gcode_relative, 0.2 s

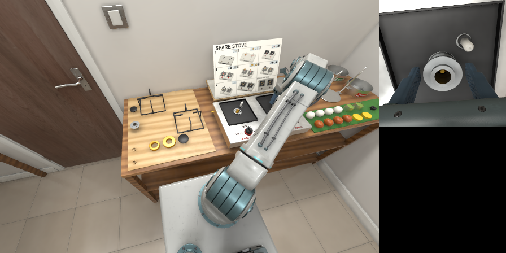R 485 -517 108, 0 0 -100, -2 -100 0, 64. Base. Head -14 54. Camera -6 133 727, 57 -14 -81, -24 -97 0

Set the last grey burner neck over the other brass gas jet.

G91 G1 X0.6 Y1.7 Z16.7
